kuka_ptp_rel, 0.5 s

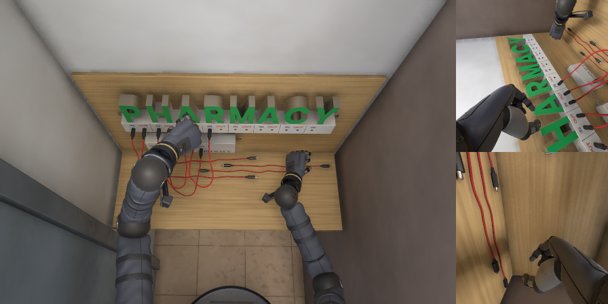R joints 29 13 -26 96 -26 -73 -6, 657 -251 89, 33 -70 -63, 94 30 16, 16, tips 15 25 124, 15 69 126, 6 44 74, -10 40 66, -21 39 59. L joints 74 11 -17 104 34 -109 -54, 605 153 448, 75 34 -58, -35 93 9, 10, tips 15 -29 124, 15 -65 126, 7 -44 74, -10 -40 66, -22 -39 59. Torso joints 702. Base. Camera 190 21 1287, 39 1 -92, 2 -100 0

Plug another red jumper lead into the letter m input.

R: PTP_REL {A1 4.85, A2 -0.52, A3 -0.44, A4 -18.34, A5 -8.16, A6 -1.69, A7 9.54}
R: GRIP(16.6)
L: PTP_REL {A1 0.06, A2 0.00, A3 0.03, A4 0.07, A5 0.03, A6 -0.10, A7 0.03}
L: GRIP(10.4)
